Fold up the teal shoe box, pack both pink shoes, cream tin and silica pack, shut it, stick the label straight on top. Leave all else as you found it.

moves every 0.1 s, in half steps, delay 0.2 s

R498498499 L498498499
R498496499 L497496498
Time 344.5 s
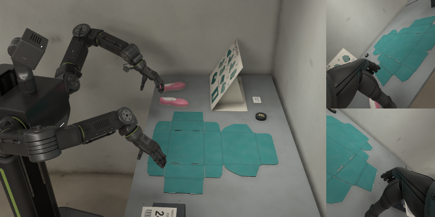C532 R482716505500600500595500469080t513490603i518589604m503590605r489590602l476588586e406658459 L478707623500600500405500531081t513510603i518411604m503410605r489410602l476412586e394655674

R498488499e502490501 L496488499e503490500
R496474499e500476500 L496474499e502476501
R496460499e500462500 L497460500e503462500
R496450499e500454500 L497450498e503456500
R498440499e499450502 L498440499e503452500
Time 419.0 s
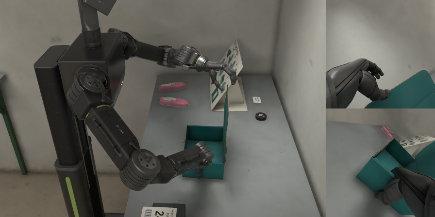C532 R526745514500600496513504599004t513530603i517547604m503548603r490548601l477548592e478673444 L556664548546575452421559515037t512485604i518436605m504436605r490436602l476435591e498674641

hold
L500500500500500497500
L500500500
hold
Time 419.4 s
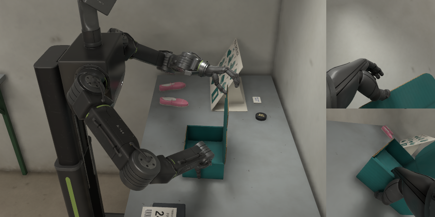C532 R526745514500600496513504599004t513530603i517547604m503548603r490548601l477548592e478673444 L557665546550572451421561510037t512485604i518436605m504436605r490436602l476435591e498679636

L497502500t500498500i500503500m500502500r500502500l500504501
L492520504t500495500i500505500m500505500r500505500l500507501
L484540508i500505500e477514517
L484548508t500496500i500505500m500505500r500505500l501505500
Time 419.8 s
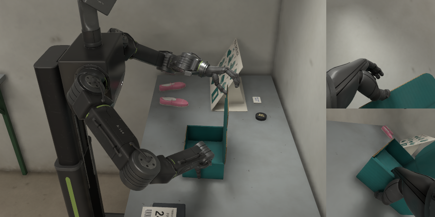C532 R526745514500600496513504599004t513530603i517547604m503548603r490548601l477548592e478673444 L558666546550571451422562510035t512485604i518438605m504437605r490437602l476436592e498679636

L489540504t500496500i500505500m500505500r500504500l501506500
L494526501t500496500i500505500m500505500r500504500
L497514500t500496500i500505500m500505500r500504500l500506500
Lt500496500i500506500m500505500r500504500l500506500
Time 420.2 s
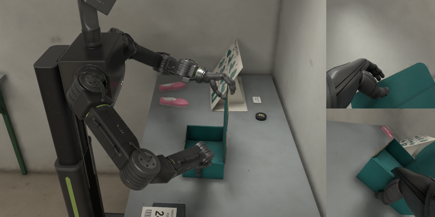C532 R526745514500600496513504599004t513530603i517547604m503548603r490548601l477548592e478673444 L555673547550571451422562510024t512480604i518444605m504443605r490443602l477444592e494682639

L500504500t500496500i500506500m500505500r500504500l500506500
Lt500496500i500506500m500505500r500504500l500506500
L498502499t500495500i500506500m500505500r500504500l500506499
L497502500t500495500i500506500m500505500r500504500
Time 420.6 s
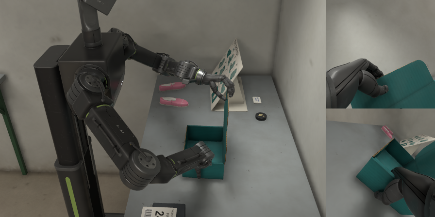C532 R526745514500600496513504599004t513530603i517547604m503548603r490548601l477548592e478673444 L555675547550571451422562510013t513475605i518451606m504449605r490448602l477451592e493683639

L497504500t500499500i500501500m500505500r500504500
Lm500505500r500505500l500501500
Lt500491498i499509497m500501499r500508500l500503500
Lt501483494i499513495m500502498r500508500
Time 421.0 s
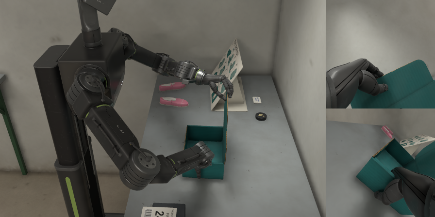C532 R526745514500600496513504599004t513530603i517547604m503548603r490548601l477548592e478673444 L555675547550571451422562510007t513473605i518452607m504455605r490452602l477456591e493683639

Lt502476490i498517493m500503497l501501500
Li498515494l501501500
L500500500500500500500
L496502502499500494500t502479491l501502499
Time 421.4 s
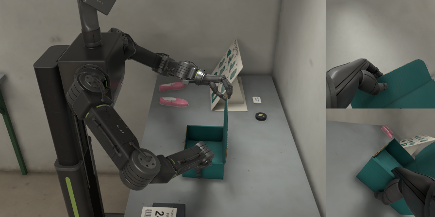C532 R526745514500600496513504599004t513530603i517547604m503548603r490548601l477548592e478673444 L555675547550572451422562510001t513470604i516455605m504458603r490460602l477457592e493683639

L485508503496500479500
L474518505494500465500
L471530505493500457500
L474544505492498454500l499500500
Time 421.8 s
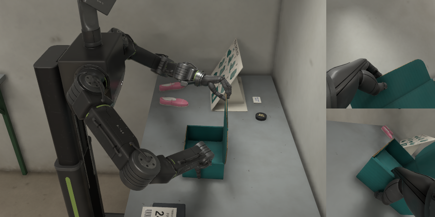C532 R526745514500600496513504599004t513530603i517547604m503548603r490548601l477548592e478673444 L554675547554568450426567510000t513469604i515455606m503458603r490461602l477458591e491684639

L479560504492498454500t501482492i501515494r501503498e408572485
L486570502494498455500t500484493m500504498r501505497l499501500
L492576501494500458500t501484493m500504498r501505497l501502500
L499580502495500461500e413562449
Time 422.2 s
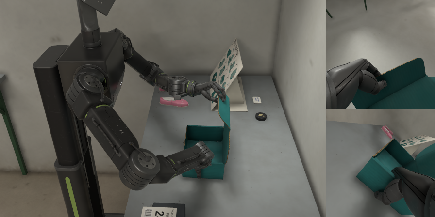C532 R526745514500600496513504599004t512530603i517547604m503548603r490548601l477548592e478673444 L549681548571548448448585507000t514465603i515455606m503455604r489457603l476456592e478695639

L507580500496500466500t502481492i502511496m501503499r501506497e450538459
L508568499496500472500t503479491i502509497l499502499e490514477
Lt502480491i501512495m501506498r501508497l500503499
L501530498
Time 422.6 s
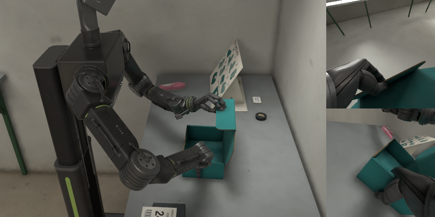C532 R526745514500600496513504599004t512531603i517547604m503548603r490548601l477548592e478673444 L550691548581527448471596504001t512469604i517457606m503453605r488452605l477455593e464705632

hold
hold
hold
R496510499t502511496i500495498m500499499r500499500l500499500 L487500500t502488496i498508497m500506498r501507498l500504499
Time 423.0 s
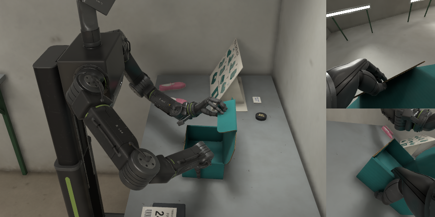C532 R526745514500600496513504599004t512530603i517547604m503548603r490548601l477548592e478673444 L550694548583521448478597503002t512468604i520457606m504451606r488449605l477453593e465705631

R496506499t500502500i500499500m500499500r500499500l500499500 L473480502t500498500i499501500m500501500r500501500l500501500
R496504499t500499500i500501500m500501500r500501500l500501500 L458460506t500501500i500499500m500499500r500499500l500499500
R496494499t500499500i500502500m500502500r500502500l500502500 L448446505498502509500t500502500i500498500m500497500r500497500l500498500
R496458499t500498499i500503500m500503500r500503500 L437436507500502507500t500503500i501497500m500496500r500496500l501498500
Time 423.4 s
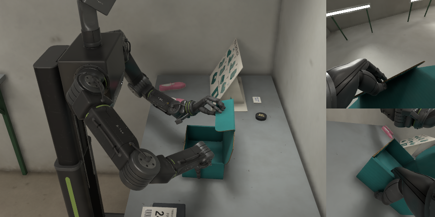C532 R526745514499600496513504599006t512529604i517547604m503548603r490548601l477548592e478673444 L548692548582523447476597504003t512469604i520456606m504452606r488450605l477453593e463706632

R496416499t500498500i500503500m500503500r500503500l500504500 L433434512500502507500t500503500i501494501m500496500r500496500l500496500
R497384500t500491500i500508501m500508501r500509500l500509500 L442444536501500506500t500508500i501488500m500493500r501491499l501492499
R494378501500502503500t500487501i500513501m500512501r500510501l499516500e501444473 L461458564498500506500t501513500i501481499m500490499r501486498l498484499
R479388494503518510500m500511501r500510501l500513500 L486470580489500511500t501514500i499483499m500489499r501491498l499485499
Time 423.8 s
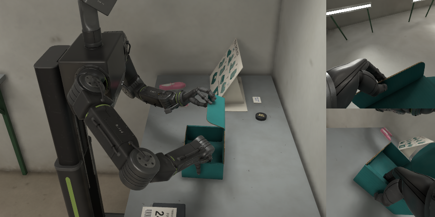C532 R526736514499600496513504599011t512527603i517551604m503552603r490551601l477551592e477670442 L537682550580527447471596504008t512472604i520455606m504447606r488446605l478450593e454707634

R464404485504538518500i500508501m500507501r500508501l500509500 L508478584477500517500t501509500i498488499r501494498l500490499
R455424476507554523500r500505500 L518484585470500522500i497495500l500495499
R457440467509562524500 L524490584469500524500r500500499
R468454463513566523500t500499500m500501500 L527500583471500525500e485464546
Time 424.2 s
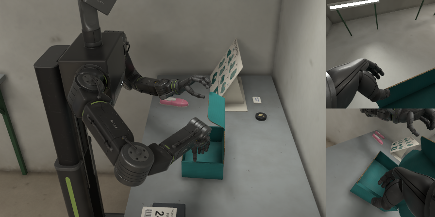C532 R522717513493600498526504596036t512515604i517564605m503563605r490563602l477566592e475661436 L535676563578529444463593496037t513485604i519436606m504436605r490435603l477435592e449702644

R479462461514566521500 L530508583472500529500e489460547
R493472460515566517500 L534522581476502532500e495458546
R504478458516568515500 L537532576480502533500
R514486455517568511500 L538542569483504535500
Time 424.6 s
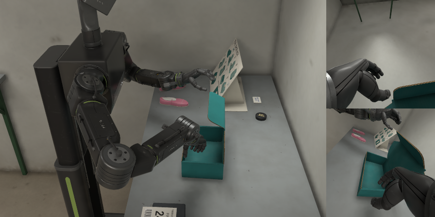C532 R516708506481598511562503578038t512514604i517565606m503564605r490565602l477566592e464655428 L540677578572532438448583482038t513486604i518436606m504435605r489435602l477433592e446695653

R522490454518568509500 L539550560486504537500
R532494454521566506500 L541556552487506540500
R540498455523566503500 L542558544486506542500
R546502457526566499500 L539556535484504543500
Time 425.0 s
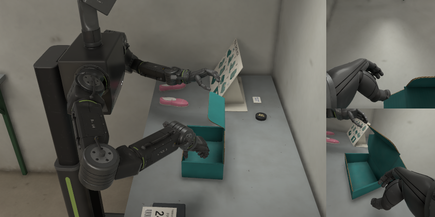C532 R520705499483594529589501546038t512514604i517565606m503565605r490565602l477566592e455652424 L547685589562540432430567476038t513486604i518436606m504435605r489435602l477433592e446687660

R550504458528564496500 L536552525484504543500
R551506463532562494500 L532546514483504542500
R552504469536560492500 L528540509480504543500
R548504477540556490500 L526534502478504541500
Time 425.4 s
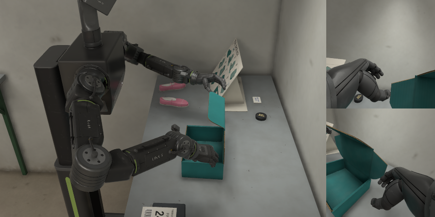C532 R529706492499588548600497507038t512514604i517565606m503565605r490565602l477566592e449651422 L554695594547547425414544473038t513486604i518436606m504435605r489435602l477433592e454679666

R548502484543550487500 L524528498477504540500
R543500493547546485500 L522524494475504539500
R540498500551542483500 L518522493476502537500
R537494508555540484500e485582526 L511514496483502525500
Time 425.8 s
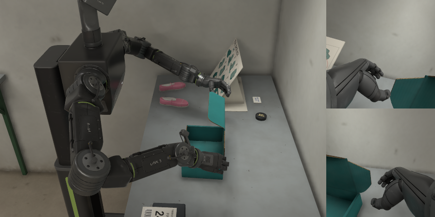C532 R539706488523573564596494473038t512514604i517565606m503565605r490565602l477566592e448655423 L559702594533546418406516471038t513486604i518436606m504435605r489435602l477433592e463671668

R533494510557536485500e482590534
R521494506540524490500e485568529
R508498503e491540518 L497498500
R502500501507504498500e497516508
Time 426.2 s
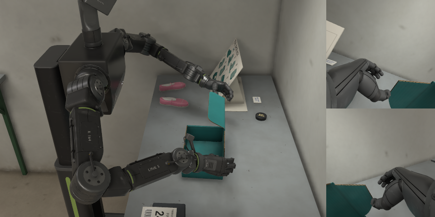C532 R546704490544547577587499451038t512514604i517565606m503565605r490565602l477566592e445668427 L561704593526542413404500472038t513486604i518436606m504435605r489435602l477433592e469667668

hold
hold
hold
hold
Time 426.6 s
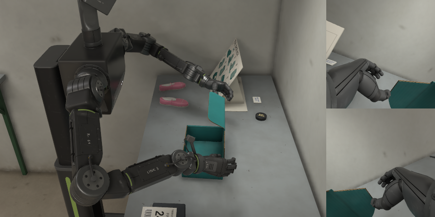C532 R547704490547542578585501448038t512514604i517565606m503565605r490565602l477566592e444673429 L561704593526542413404500472038t513486604i518436606m504435605r489435602l477433592e469667668

hold
R496498499
R496496499 L496500502
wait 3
R493500525t500503500i500496499m500498500r500497500l500499500 L487498475500502500500t500497501i500504500m500503500r500503500l500503500
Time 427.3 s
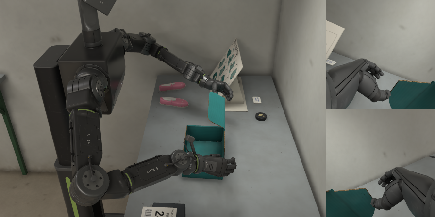C532 R547704490547542578585500448038t512514604i517565606m503565605r490565602l477566592e444673429 L561704593526542413404500472038t513486604i518436606m504435605r489435602l477433592e469667668

R491500548500498500500t500505500i500494499m500495500r500495500l500497500 L478498450500504500500t500495501i500506500m500505500r500505500l500506500
R492500557500496500500i500494500 L478498443500506500500i500506500m500505500r500505500
R498498546500494500500t500504500i500496500m500495500r500495500l500497500 L487500455t500495500i500506500m500505500r500505500l500506500
R499498527t500504500i500496500m500495500r500495500l500497500 L493500472500504500500t500494500i500506500m500505500r500505500l500505500
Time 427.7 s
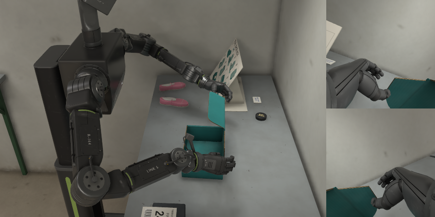C532 R546704493547542578586500448033t512516604i517561605m503563605r490563602l477565592e444675430 L559704590525542413404500473034t513484605i518439606m504438605r489437602l477435592e469668667

R499498514i500495500r500495500l500497500 L497500485t500494500i500507500m500505500r500505500l500505500e512498497
R498498506t500503500m500495500r500495500l500497500 Lt500495500i500507500m500505500r500505500l500505500
R496498505t500504500i500496500m500495500r500495500l500496500 L495498496t500495500i500507500m500505500r500505500l500505500
R498498503i500495500m500495500r500495500l500495500 L497496498t500494500i500507500m500505500r500505500l500505500
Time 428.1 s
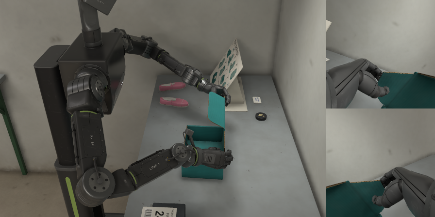C532 R546704500545542579587501450023t512521604i517556605m503557605r490557602l477561592e447677432 L558704583523542412403500475020t513478605i518446606m504444605r489443602l477442592e471670666

R499498504t500504500i500495500m500495500r500495500l500495500 L497498498t500494500i500507500m500505500r500505500l500505500
Rt500504500i500495500m500495500r500495500l500494499 L498500496t500494500i500506500m500505500r500505500l500505500
R498500503t500504500i500495500m500495500r500495500l500494499 L498500496t500494500m500505500r500505500l500505500
Rt500504500i500495500m500495500r500494500l500494500 Lt500499499m500505500r500506500l500505500
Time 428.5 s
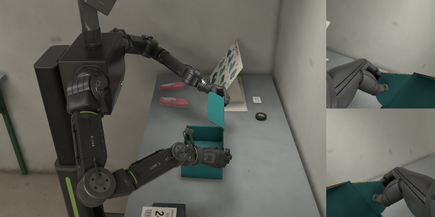C532 R546703500545542579587501450014t512524604i517550605m503551605r490551602l477556592e447678432 L557704583523542412403500475007t513472605i518454606m504450605r489449602l477448592e472669666

Rt500504500i500495500m500495500r500494500l500495500 Lm500505500r500506500l500505500
Rt500504500i500495500m500495500r500500499l500495500 Lt500489497i500506498m500501499r500502499l500508500
Rt501506498i500497498m500500499r500497499l500492500 Lt501481494i499508497m500501498r501503499
Rt501512495i500495497m500499498r500496498l500497500 Lt502476491i499510495m500502497r501503499
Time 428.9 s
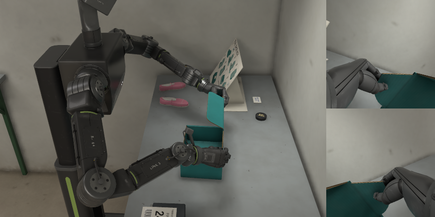C532 R546704501545542579587501450004t512528605i517545606m503545605r489546603l476550592e447678432 L557704582522542412403500475003t513472605i518458606m504456606r489454603l477454592e472669665

Rt502517493i500494496m501497497r500497499l501498500 Lr501503499
Rm501497498r501497499l502498499 Lt502479492i498511495r500504498
Rt501516494i499493497r501497499 L497498500t502480492
Rm500497499 Lt502481492i498512495
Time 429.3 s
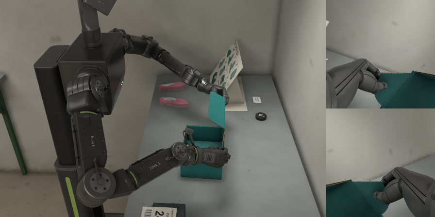C532 R546704501545542579587500451000t513530604i518542604m503544604r489545602l476546592e447678432 L557704582522542412403500476000t513468605i519458605m503455604r489454603l477460592e472670665

Rl502498499
hold
hold
R485500506504512498500l502499500 L484502498496488499500
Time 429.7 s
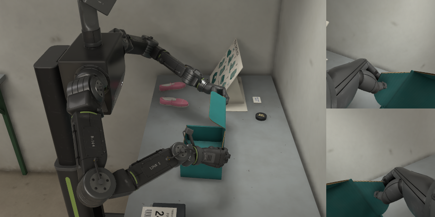C532 R546704501545542579587500451000t513531604i517542604m504543604r490545602l476545592e447678432 L557704582522542412403500476000t512468605i514458605m503455604r489454603l477461592e472670665

R469502511509530494500e459556534 L467504497491470498500
R456502522513544490500e441586558 L450504492486456495500
R451504531514550488500 L444504485485450493500
R457504540514552488500 L447504474483448492500
